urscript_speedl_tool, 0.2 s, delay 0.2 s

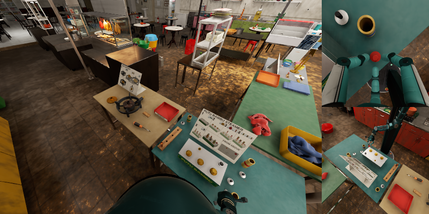R 396 900 36, 29 96 3, -41 15 -90, 35, tips 0 -26 152, 22 13 152, -22 13 153. Base. Camera 971, 0 72 69, 100 0 0

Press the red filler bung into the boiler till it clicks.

speedl(in_tool([-0.014, 0.009, 0.062, 0.00, 0.00, 0.00]), a=5)
rq_move(213)
set_thumb([0.000, 0.000, 0.000])
set_index([0.000, 0.000, 0.000])
set_middle([0.001, 0.000, 0.005])
set_base([0.000, 0.000, 0.00])
